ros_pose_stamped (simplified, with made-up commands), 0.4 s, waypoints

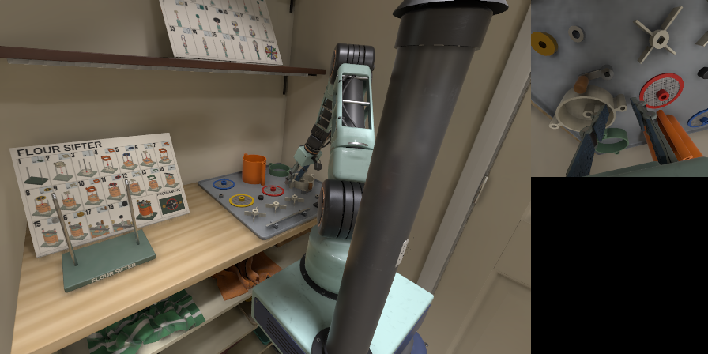R 530 -385 45, 43 0 -90, 1 100 1, 50. Base. Camera -167 374 499, 70 -59 -40, -63 -78 6
pose: {position: {x: 0.5299, y: -0.3853, z: 0.0448}, orientation: {x: 0.007, y: 0.975, z: 0.001, w: 0.222}}
gripper: {position: 0.0502}
base: {forward: 0.0000, left: 0.0000, turn_left: 0.000}

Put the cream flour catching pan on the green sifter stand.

pose: {position: {x: 0.5303, y: -0.3852, z: 0.0378}, orientation: {x: 0.007, y: 0.975, z: 0.000, w: 0.223}}
gripper: {position: 0.0102}
base: {forward: -0.0001, left: -0.0001, turn_left: 0.000}
